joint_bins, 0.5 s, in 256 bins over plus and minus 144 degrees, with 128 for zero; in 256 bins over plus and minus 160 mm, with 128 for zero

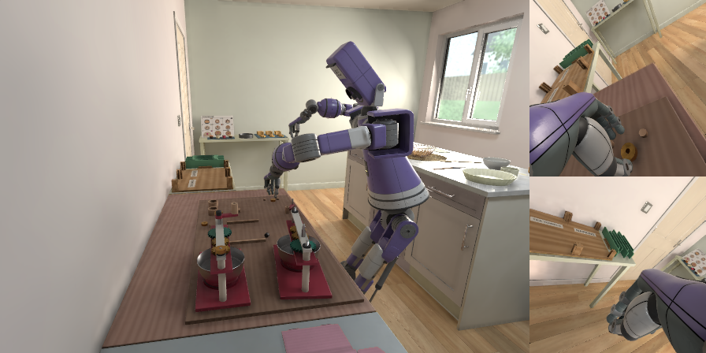R joints 84 107 -58 114 75 -67 44, 374 -519 274, 0 0 -100, 86 -50 0, 0, tips 15 42 124, 23 51 126, 6 51 125, -10 41 60. L joints 102 23 -109 95 66 -35 25, 476 -62 54, 0 0 -100, -50 87 0, 37, tips 15 -21 124, 24 -73 126, 6 -73 125, -10 -40 66. Torso joints 487. Base. Camera 390 1323 542, 9 -96 -28, -100 -9 0

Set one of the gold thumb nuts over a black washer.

128 128 128 128 128 128 128 0 128 128 128 128 128 128 128 128 128 128 128 128 125 127 128 126 126 130 128 101 128 128 128 128 128 128 128 128 128 128 128 128 128 128 128 128
